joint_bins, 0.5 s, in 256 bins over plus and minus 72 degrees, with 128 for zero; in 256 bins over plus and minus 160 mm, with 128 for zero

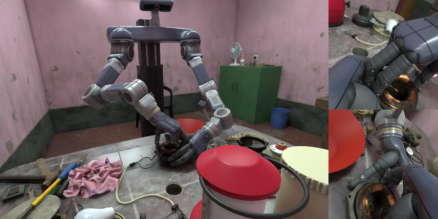R joints 42 51 -67 76 69 -69 -40, 553 -145 52, 0 0 -100, 51 86 0, 77, tips 15 0 124, 24 92 125, 6 92 125, -10 40 66, -21 39 59. L joints -4 48 -35 32 96 -55 -22, 563 -132 29, -45 -72 -53, -85 53 -1, 96, tips 15 13 123, 25 -108 123, 6 -106 125, -10 -40 67, -21 -39 59. Torso joints 497. Camera 1085 -375 369, -89 35 -29, 38 93 -3

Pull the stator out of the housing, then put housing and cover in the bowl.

128 128 128 128 128 128 128 164 128 130 128 128 127 128 128 127 128 128 128 128 128 128 128 128 128 128 128 128 128 128 255 128 128 128 128 128 128 128 134 128 128 128 128 128 128 128 128
